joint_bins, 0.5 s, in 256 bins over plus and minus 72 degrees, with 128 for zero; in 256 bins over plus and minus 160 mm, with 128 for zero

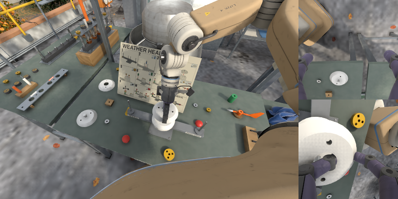R joints 109 29 -117 115 -57 28 26, 272 -167 167, -34 19 -92, -80 46 39, 14, tips 0 -16 144, 0 15 145. L joints 140 59 -132 117 -82 22 11, 322 411 252, 0 0 -100, 63 78 0, 119, tips 0 68 146, 0 -68 147. Torso joints 600. Base. Camera 85 -26 600, 55 -22 -81, -37 -93 0

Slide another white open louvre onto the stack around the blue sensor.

127 127 127 127 128 128 124 1 128 128 128 128 128 128 128 128 128 128 128 128 128 239 128 128 128 128 128 128 128 128 128 128
